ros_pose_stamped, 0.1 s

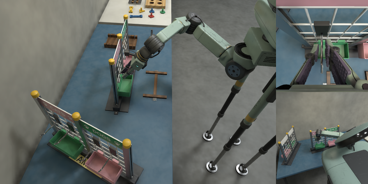R 826 78 217, 58 1 -82, 1 -100 0, 16. Base. Camera 661 826 931, 8 -66 -75, -99 -13 0
pose: {position: {x: 0.8265, y: 0.0780, z: 0.2168}, orientation: {x: -0.953, y: -0.007, z: -0.302, w: 0.002}}
gripper: {position: 0.0158}
base: {forward: 0.0000, left: 0.0000, turn_left: 0.000}

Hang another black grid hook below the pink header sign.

pose: {position: {x: 0.8261, y: 0.0785, z: 0.2169}, orientation: {x: -0.953, y: -0.007, z: -0.301, w: 0.002}}
gripper: {position: 0.0216}
base: {forward: 0.0000, left: -0.0001, turn_left: 0.000}
